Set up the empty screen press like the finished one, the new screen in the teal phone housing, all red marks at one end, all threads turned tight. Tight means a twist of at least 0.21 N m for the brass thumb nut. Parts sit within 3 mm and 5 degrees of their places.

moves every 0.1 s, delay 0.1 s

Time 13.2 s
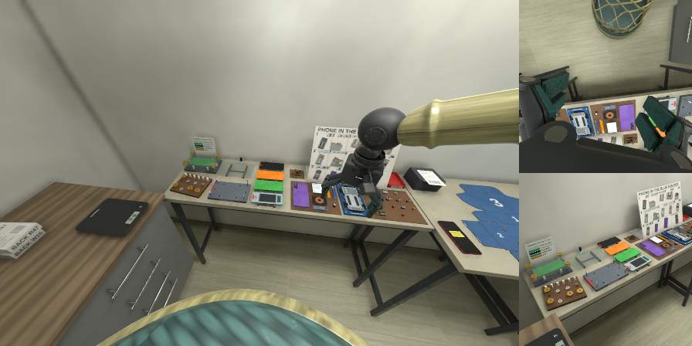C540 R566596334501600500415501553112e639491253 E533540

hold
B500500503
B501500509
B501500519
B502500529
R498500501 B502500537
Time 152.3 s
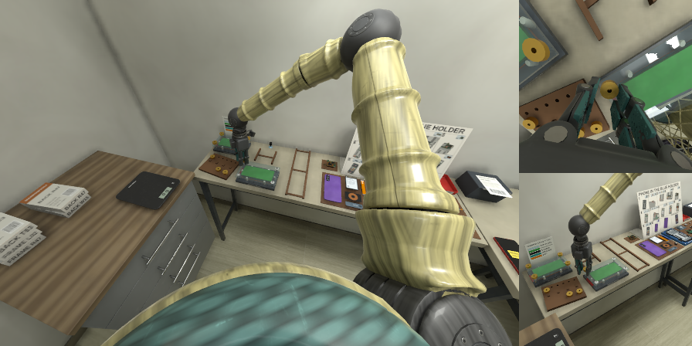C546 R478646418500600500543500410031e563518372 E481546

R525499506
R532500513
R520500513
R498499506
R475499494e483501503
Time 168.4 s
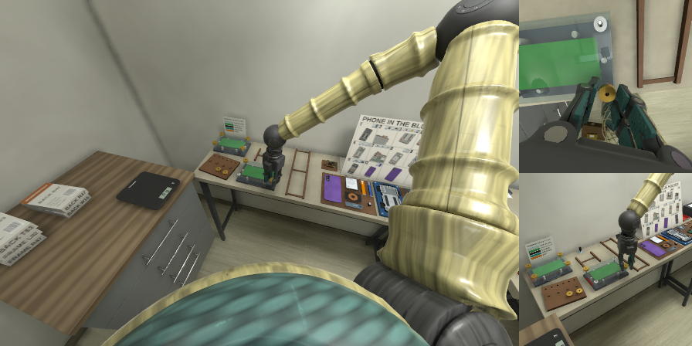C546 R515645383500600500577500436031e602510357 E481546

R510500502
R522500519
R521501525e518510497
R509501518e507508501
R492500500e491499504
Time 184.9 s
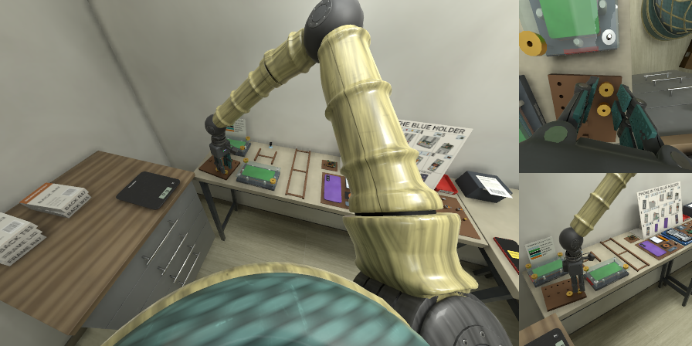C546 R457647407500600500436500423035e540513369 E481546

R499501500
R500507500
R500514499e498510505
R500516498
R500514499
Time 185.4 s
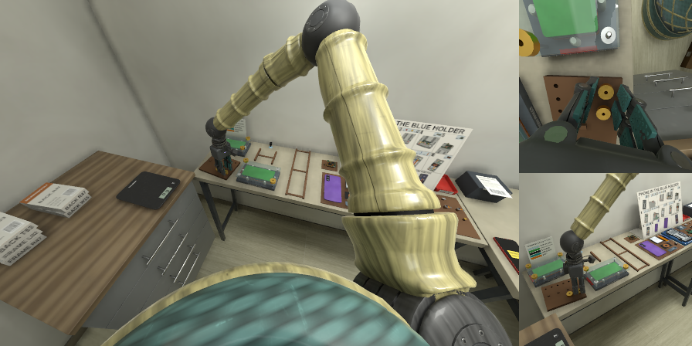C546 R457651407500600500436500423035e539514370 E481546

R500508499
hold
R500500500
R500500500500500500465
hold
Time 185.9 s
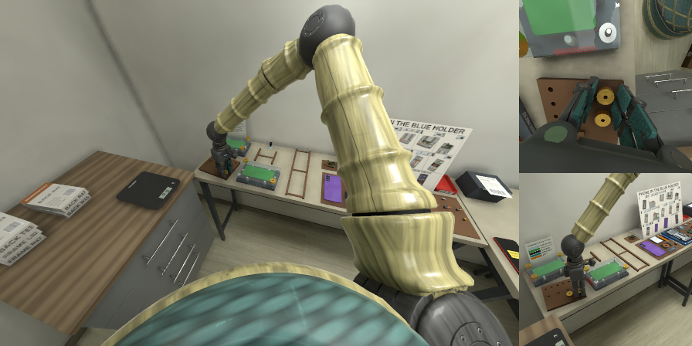C546 R458654407500600500436500423035e538517370 E481546

hold
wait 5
R499499500
hold
hold
hold
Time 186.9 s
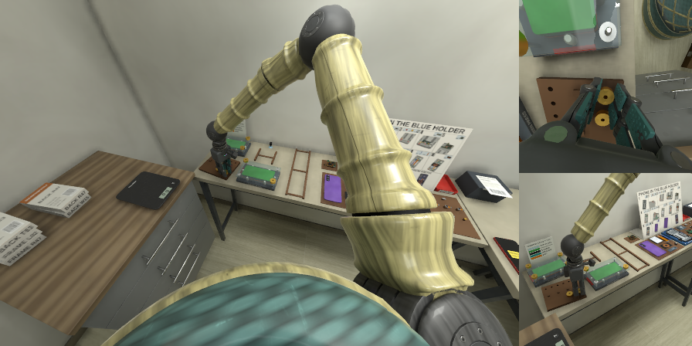C546 R457654407500600500436500423023e538517370 E481546

R500489500
R502478500500498500500
R513473499500487500500
R526477498499475500500e540494499
R535484500499467500500e549501502
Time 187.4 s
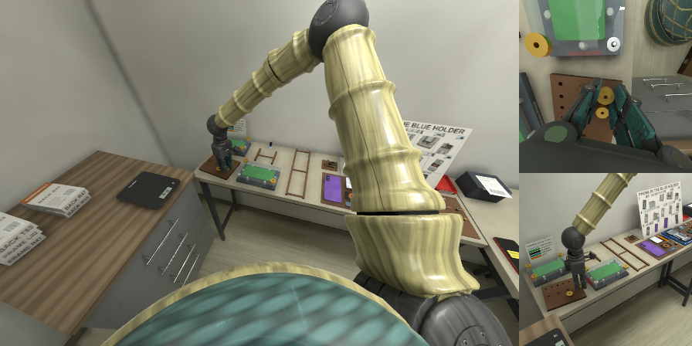C546 R461646407500600500447500415023e543512369 E481546

R539493499499463500500e550506503
R539496499500461500500e549507501
R539496498500461499500e548508499
R539496498500461499500e547510498
R539496498500461500500e547510496
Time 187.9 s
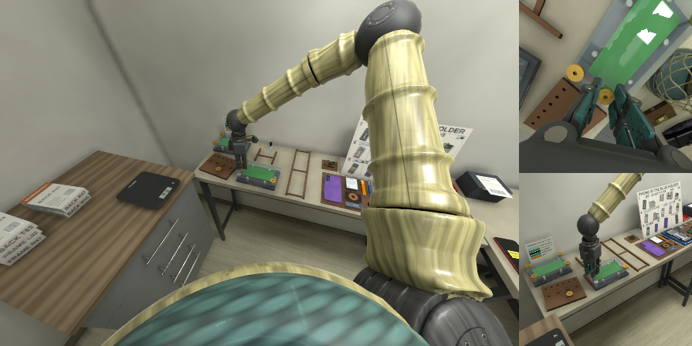C546 R482642406500600500514500401023e569515370 E481546

R539497499499461500500e547510494
R539496498499461500500e545511492
R538496498500461500500e544511490
R539496498500461500500e544513489
R539496498500461499500e542512488
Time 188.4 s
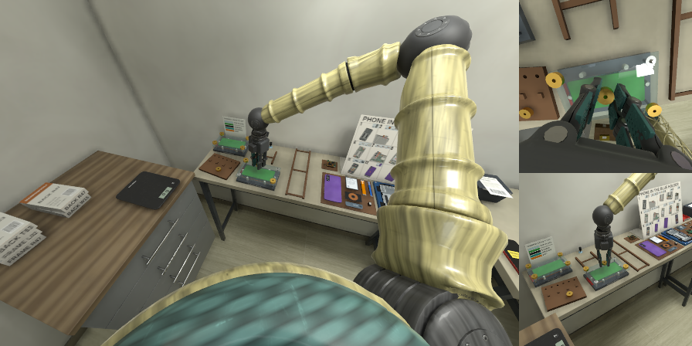C546 R503640406499600500577501436023e595520366 E481546

R539497498500462499500e541512486
R538497498500462500500e539512484
R535497498499464500500e536512484
R526500498499473499500e524511490
R515505499500484499500
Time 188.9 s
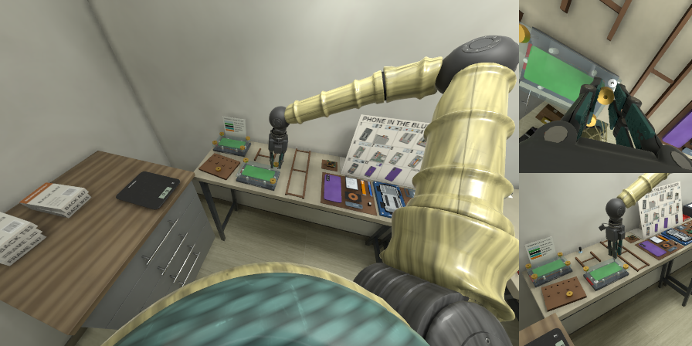C546 R522638405499600500600501499023e617527358 E481546

R506505500500492500500
hold
hold
hold
R497502505
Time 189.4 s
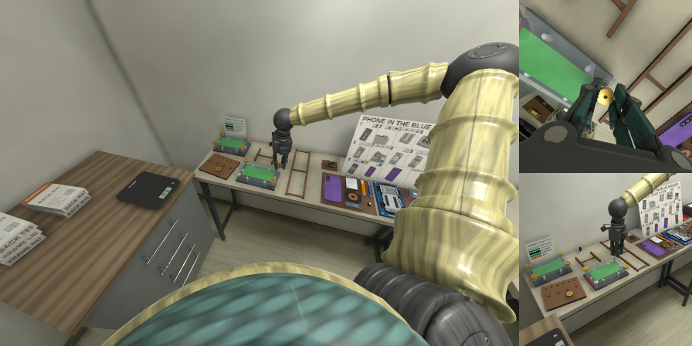C546 R525640405500600500600500509023e621530357 E481546

R494505509
R495506507
R498504502
R500502500
R500502499
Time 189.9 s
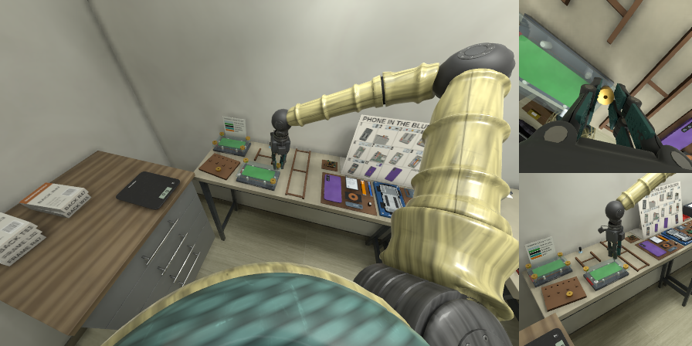C546 R524643407500600500600500509023e618530359 E481546

R499503500
R499504500
R500504500
R500503499
R500502499
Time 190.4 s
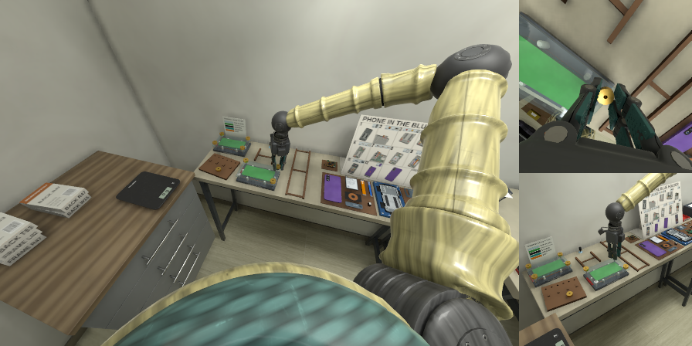C546 R524645408500600500600500509023e618531359 E481546

hold
hold
R499500500500500499510
R499500500500500499508
hold
R500500499
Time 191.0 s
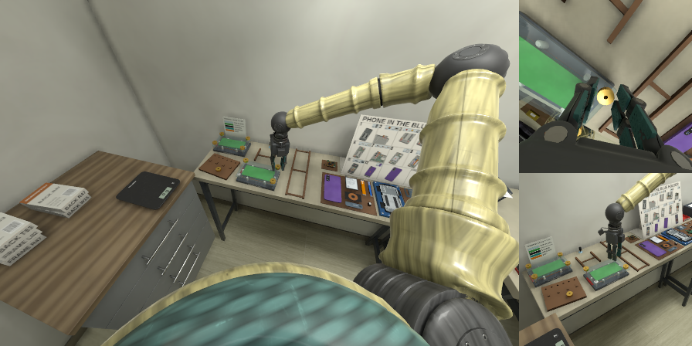C546 R524645408500600500600500509031e617531360 E481546

R500500494
R499499486
R500499485
R504500491e509503496
R505500508
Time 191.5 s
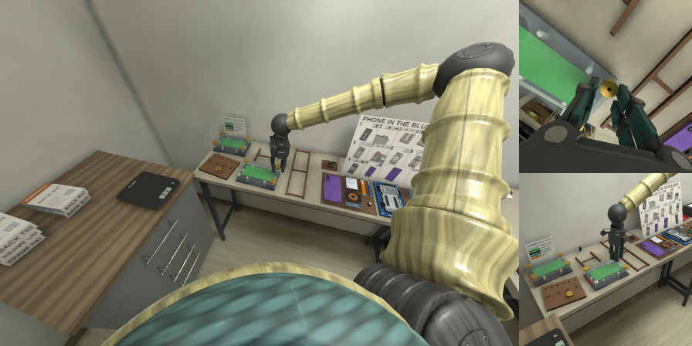C546 R524645403500600500600500509032e618530359 E481546

R501500529
R497501533
R492501518
R493499493e498500501
R497498471e510498493
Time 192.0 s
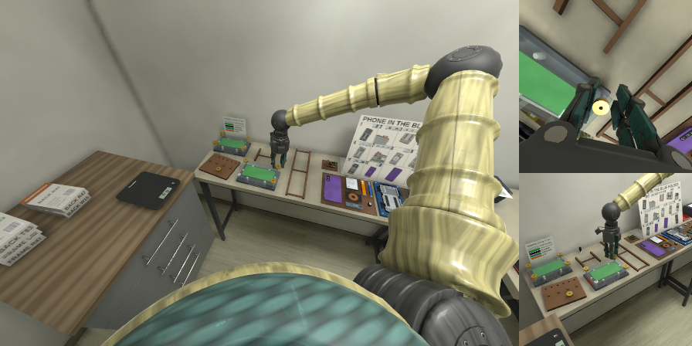C546 R523646412500600499600500509032e615531361 E481546

R503499468
R506499482
R505500506
R502501528
R497500531
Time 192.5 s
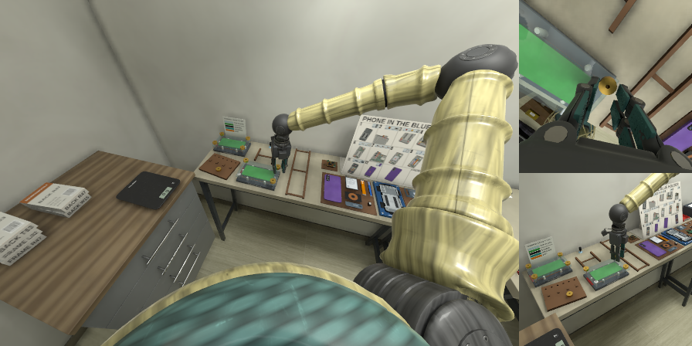C546 R525645405500600500600500509032e619531359 E481546

R493500517
R493499494e499501501
R497499471
R503499467
R506499482
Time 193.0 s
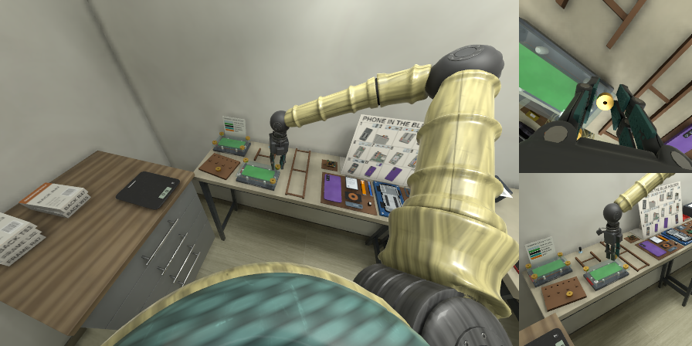C546 R523645407501600500600499509032e616531360 E481546

R506500506
R502501529
R497501532e488505510
R493501517
R494499494
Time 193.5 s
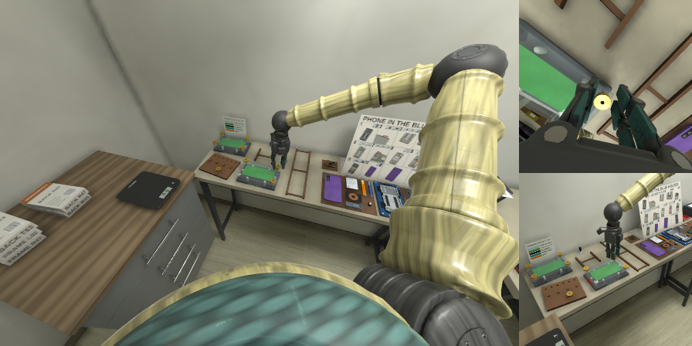C546 R524646412500600499600500509032e615532361 E481546

R497498471
R502498468
R507499482e514501492
R507500506
R502501529
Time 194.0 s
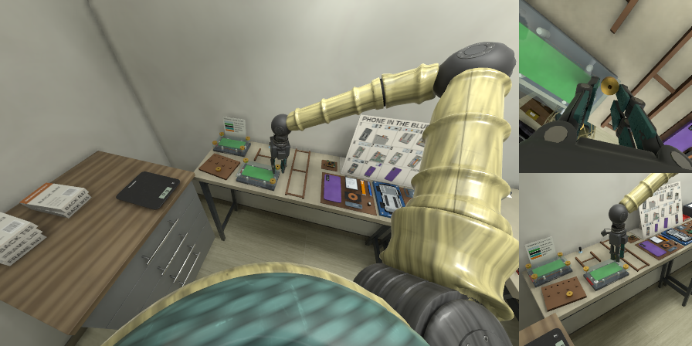C546 R524645403500600500600500509032e619530359 E481546

R497501532
R493501518
R493500495e498499501
R497499471e509498494
R503499467
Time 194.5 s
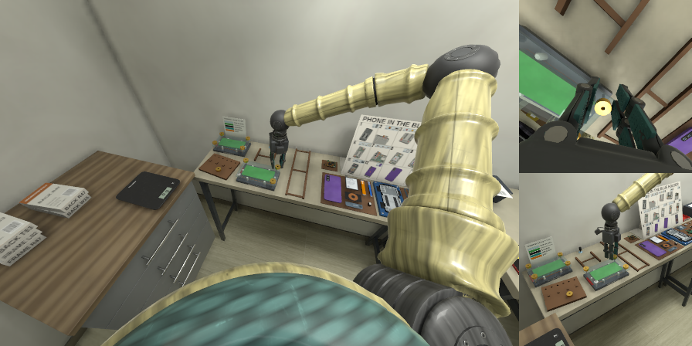C546 R523646411500600499600500509032e615531361 E481546

R506498482
R505499506
R502501529
R497501532
R493501517e491504507
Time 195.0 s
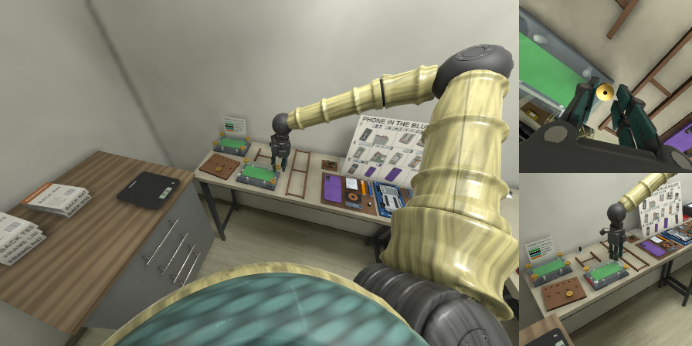C546 R525645408500600500600500509032e617531360 E481546

R493500493
R498499471
R502498468
R506498482
R506500506
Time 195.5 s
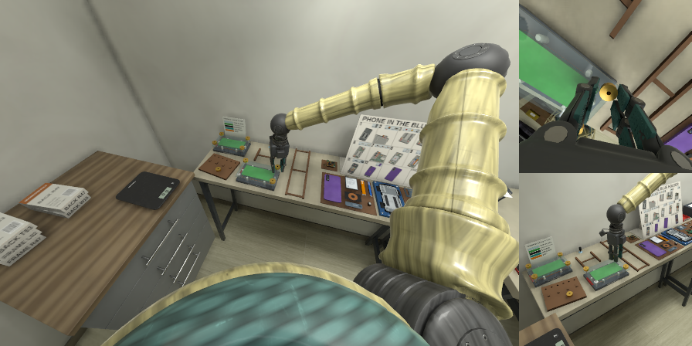C546 R523645404500600500600500509032e617530359 E481546

R502501529e495507506
R497501532
R493501517
R493499494
R497499471
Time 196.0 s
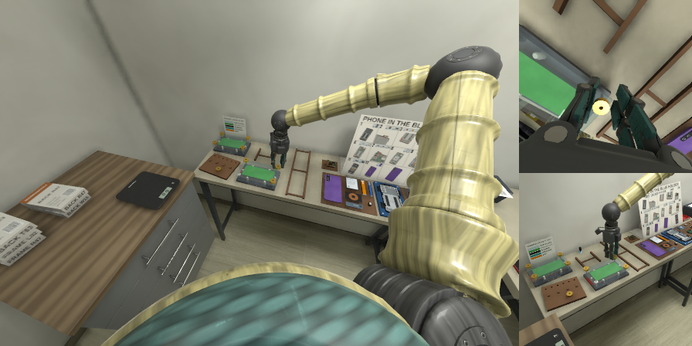C546 R523646412500600499600500509032e615532361 E481546

R501499466
R504498480
R503499493
hold
hold
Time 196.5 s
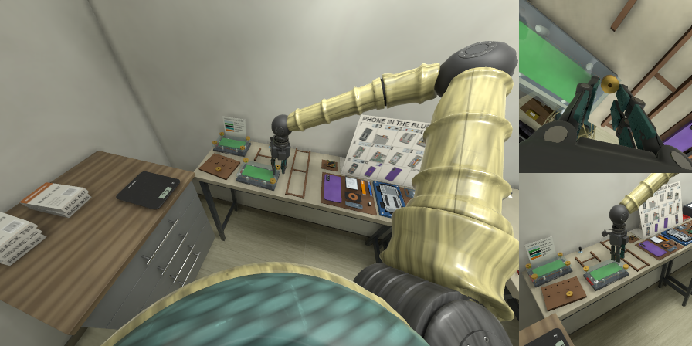C546 R524645402500600500600500509032e618529358 E481546

hold
hold
R502500501e505504499
R504500505
R502500519
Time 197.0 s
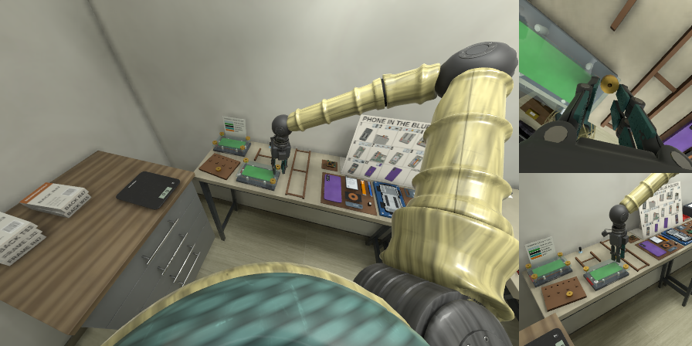C546 R525646402500600500600500509032e619530358 E481546

R498500532
R495500526
R493500507
R495499482e505499497
R500498467
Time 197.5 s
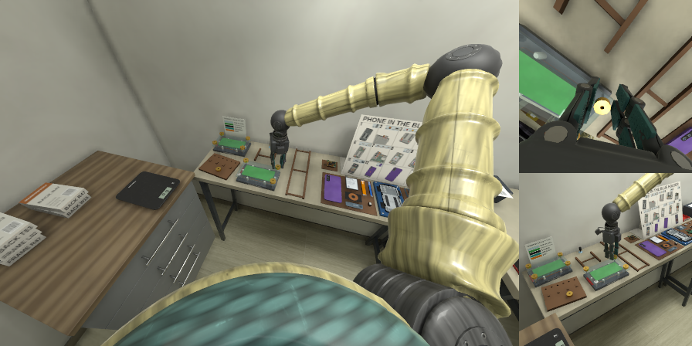C546 R523646411500600499600500509032e614531361 E481546

R504499474
R507500493
R505501517
R499500532
R495500526
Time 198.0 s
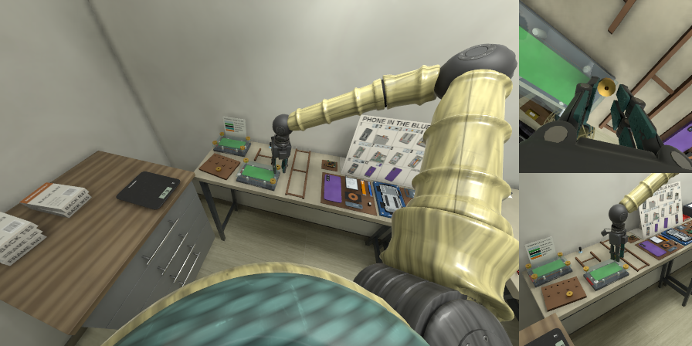C546 R525646406500600500600500509033e618530359 E481546

R492500507e493502505
R495499482e504501498
R500499467
R504499474
R507499493
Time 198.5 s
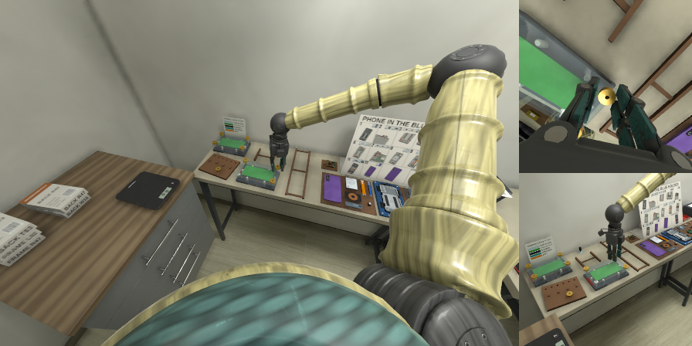C546 R523646405501600500600500509032e617530360 E481546

R505501518
R499501532
R495501526
R493500507
R495499482501500500500e504499497
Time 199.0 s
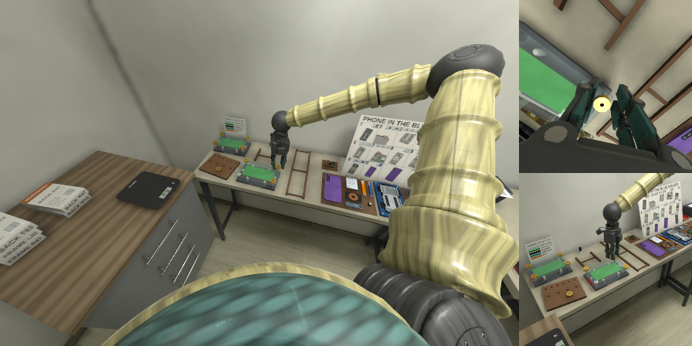C546 R524646412500600499600500509032e615531361 E481546

R500498467e513498491
R505499474
R507499493
R504501518
R499500532
